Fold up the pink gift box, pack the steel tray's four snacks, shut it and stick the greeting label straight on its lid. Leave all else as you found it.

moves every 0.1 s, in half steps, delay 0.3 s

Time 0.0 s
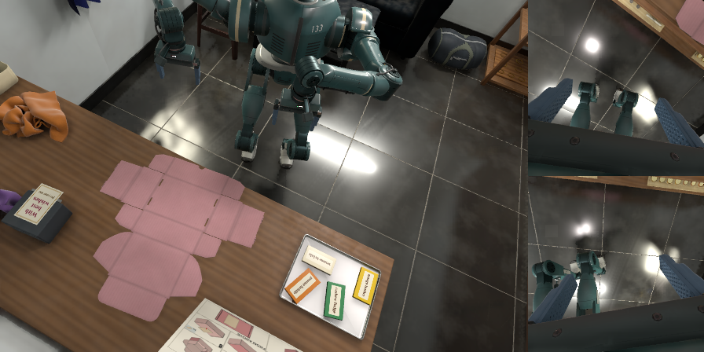C560 R449694449500600499401500513110e424643521 L544689405501600500401501513110e611660427

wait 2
R498500498498498502500
R496500494496494502500
R493500490494488504500e500498504
R489498489491484509500e502496506
R487496487489480511500e503496508
R485496481487476513500e503496508
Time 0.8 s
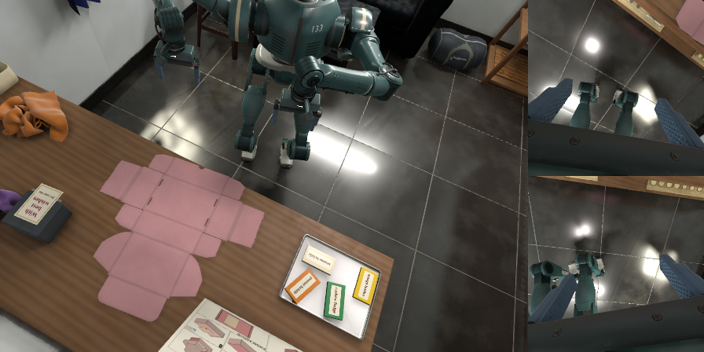C560 R449694449499600497400499510110e424643521 L544689405501600500401501513110e611660427

R480494477485470517500e503496510
R480492475483466519500e503496512
R478488474484462523500e503494514
R476484472484458527500e505494514
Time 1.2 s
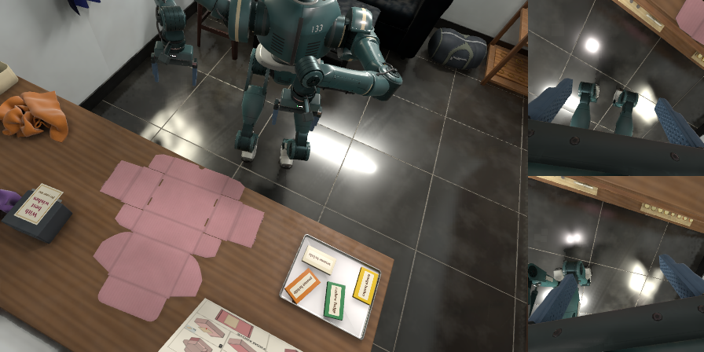C560 R445694445490599487401490493110e425642522 L544689405501600500401501513110e611660427

R478478468482452531500e505496516
R478474468483450537500e503498518
R479468465483446543500e505494520
R481462465485442547500e506496522
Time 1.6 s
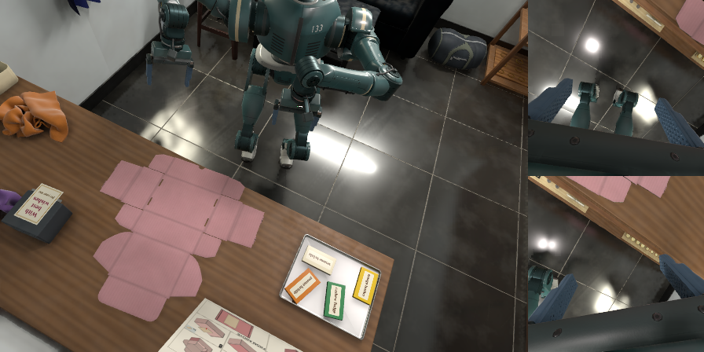C560 R440691439478593471411469466110e426641525 L544689405501600500401501513110e611660427

R485458467486442553500e506498522
R492452469488440557500e506498524
R498448470491438563500e506498526
R504444472491438571500e506500526
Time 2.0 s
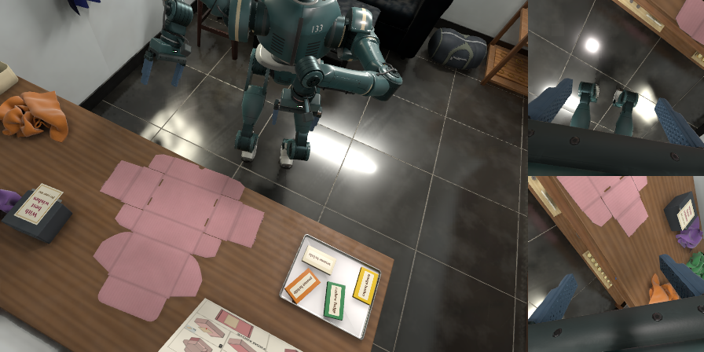C560 R436683431466578448449438441110e427640529 L544689405501600500401501513110e611660427

R510440475492438577500
R519438481492440583500
R529438484492442587500e504508530
R539434483489442591500e500518528
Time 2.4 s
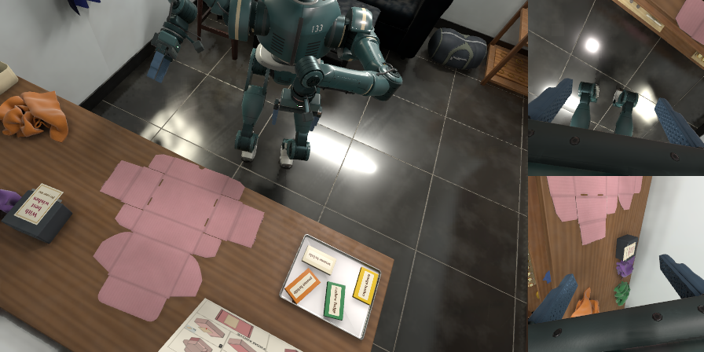C560 R436671425462555425516424437110e428640535 L544689405501600500401501513110e611660427

R545428483479440592500e496532526
R551424480468440585500e483552519
R552430478461444569500e472570502
R552444478460446555500e469576484
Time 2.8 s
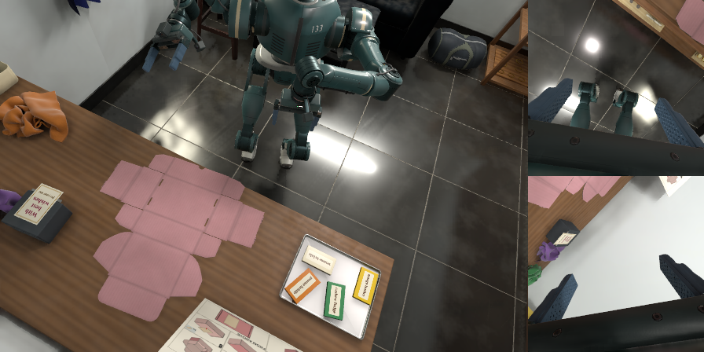C560 R443656421473524407583457465110e429642541 L544689405501600500401501513110e611660427

R559460482461446547500e468578470
R569478487464446549500
R580500492468448553500
R588520497470448556500
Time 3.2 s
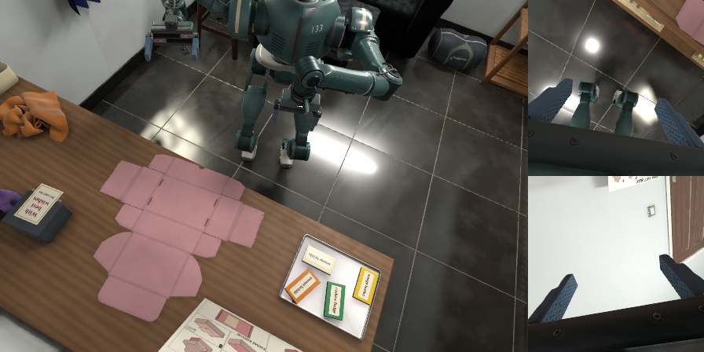C560 R454643417511491401599502511110e424655542 L544689405501600500401501513110e611660427

R594538503470448560500
R593556505473450564500
R589574507477450566500
R581588510481450570500e498518426 Le500500502
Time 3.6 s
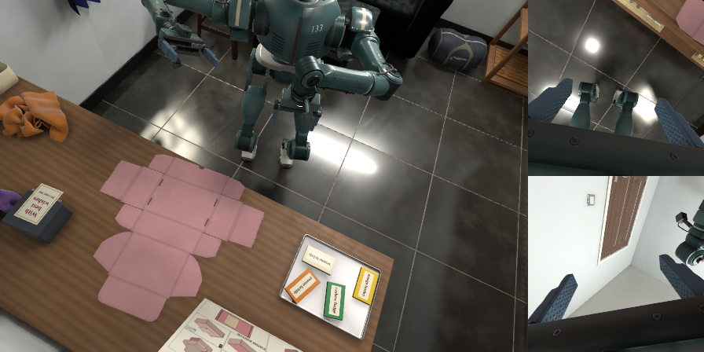C560 R472645415555483418577548542110e419669531 L544689405501600500401501513110e611660427

R567598511483452569500e501502430
R557610516484448577500e506490425 Le500500500
R535610511490452575500e511488431
R513602509491458571500e513484437
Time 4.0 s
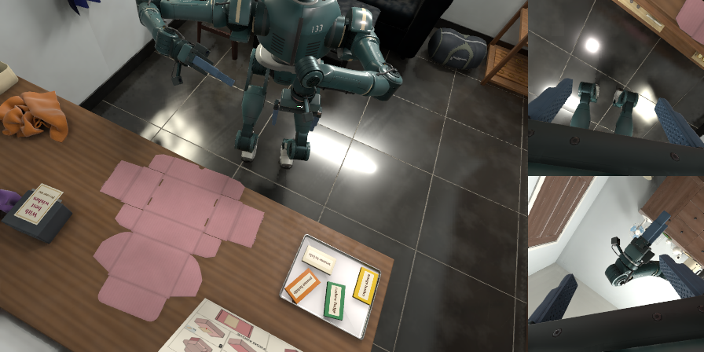C560 R490661417583506445527582551110e417676516 L544689405501600500401501513110e611660427

R494596506493462569500e514478443
R478586506497466566500e514472451
R464572503499468564500e516470453
R454558499501472562500e519470454
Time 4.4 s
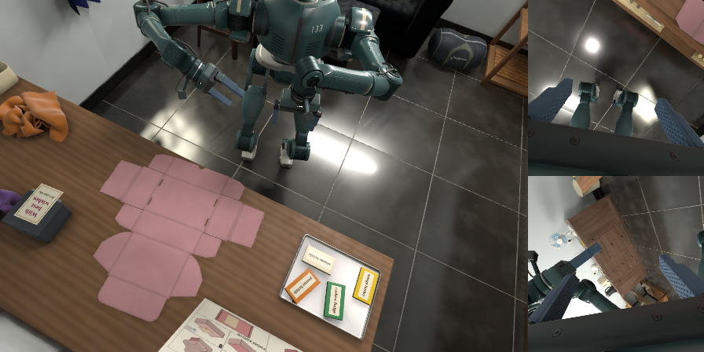C560 R497685419581552473461582541110e419673500 L544689405501600500401501513110e611660427

R448546496502476558500e519466460
R444532496504480554500e518466469
R444520496504484550500e518466473
R446510496503488544500
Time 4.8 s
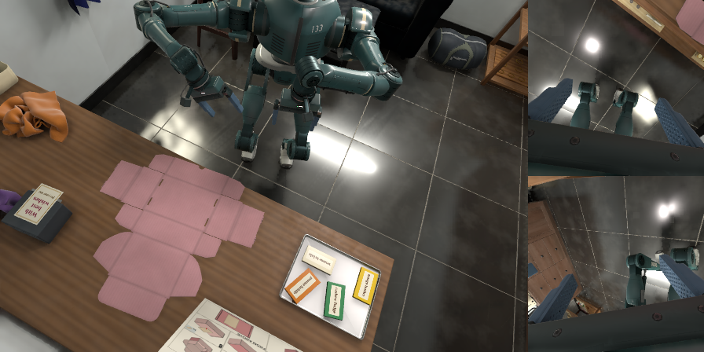C560 R489700419552585489419553527110e423667490 L544689405501600500401501513110e611660427

R452504496503490538500
R458500495504492532500
R466496497504494526500e511478489
R474496500503496520500
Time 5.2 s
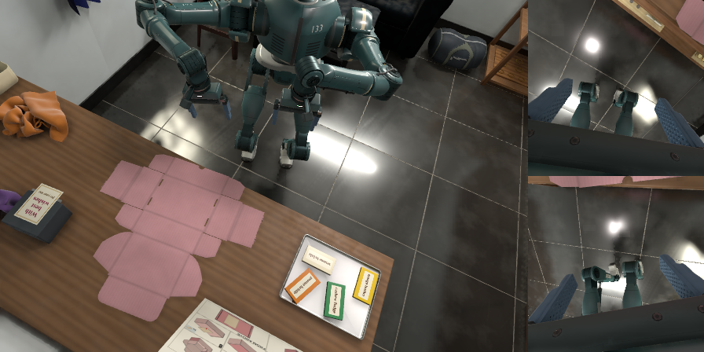C560 R476704419519598497403520517110e427660484 L544689405501600500401501513110e611660427

R482496499501498514500
R492498499
hold
hold
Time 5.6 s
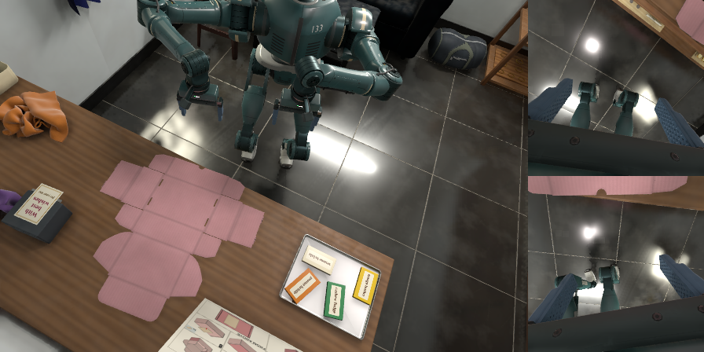C560 R469703418502600500401502513110e429656481 L544689405501600500401501513110e611660427

B501499499
B506495497
B514490493
B523484488
B530478484
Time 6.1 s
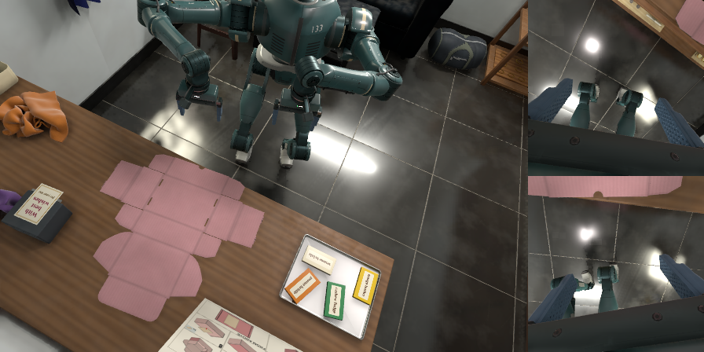C560 R468703418500600499401500513110e429656481 L544689405501600500401501513110e610660427

B536473481
B541469478
B545466476
B546465476
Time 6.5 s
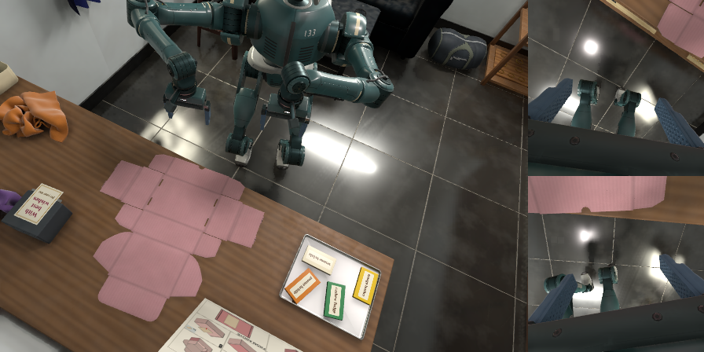C560 R457703413500600499401500516110e420656477 L532689397500600500401500517110e599660417

B546465475
B545466475
B543467477
B540470479
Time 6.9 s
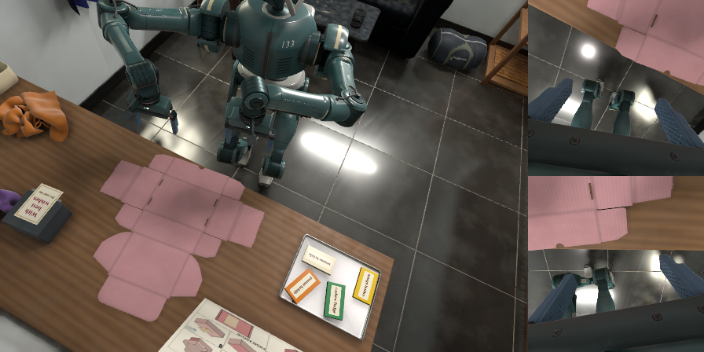C560 R432703403500600499403500523110e400656470 L506689381501600500403501524110e574660396

B534475482
B527480485
B520485489
B512491494
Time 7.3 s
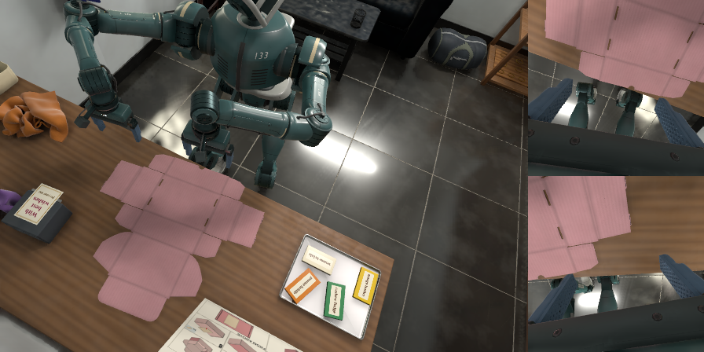C560 R406703395500600500405500530110e379656464 L478689368501600500405501531110e548660378

B505497498
hold
hold
hold
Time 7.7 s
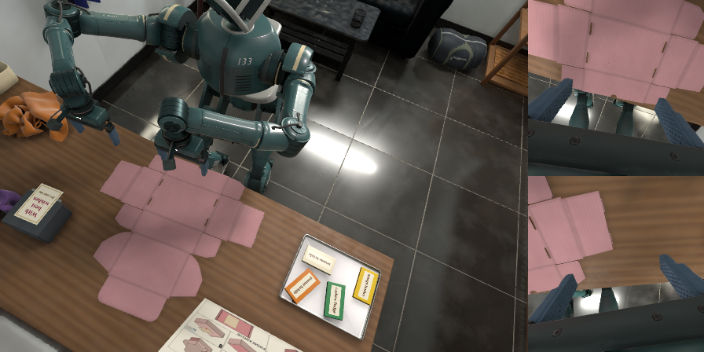C560 R394703391500600500406501534110e369656462 L464690362501600500406501534110e534660370

hold
R502500498500500500486 L502502498500500500486
R507504483 L517510483e522492498
R512508467500500500473 L532522466500500500477e540482497
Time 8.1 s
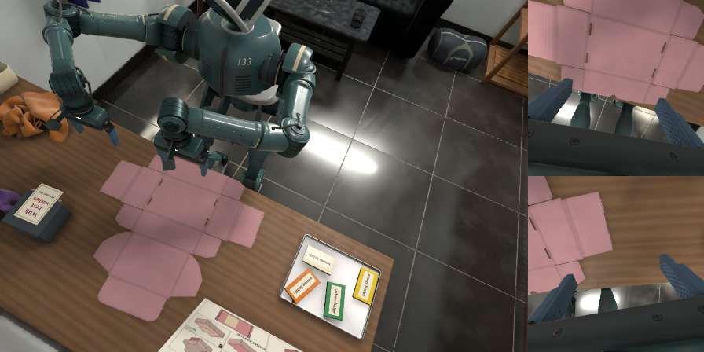C560 R394703391500600499406500534110e369656461 L465689362501600500406501534110e535660370

R515510461 L537526459e544478499
R515510461500500500477 L537524461500500500481e540490499
R513510463 L537524461e536506497
R513510463500500500481 L537526461500500500481
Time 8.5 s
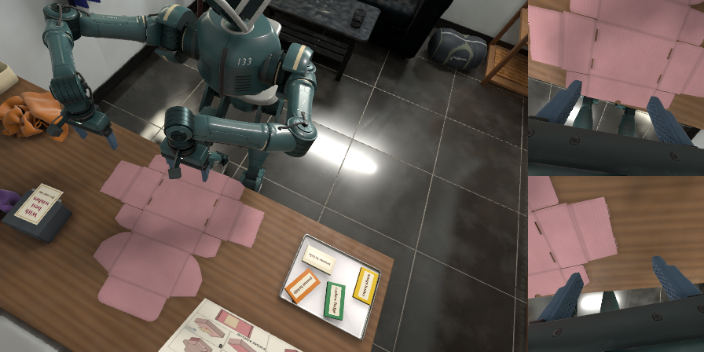C560 R396704386500600500406500534087e370656458 L469693357501600500406501534083e539658369

R515510461 L537526459
R515510461500500500481 L537526459500500500481
R513510461 L537526461
R513510461500500500481 L537526461498500500482
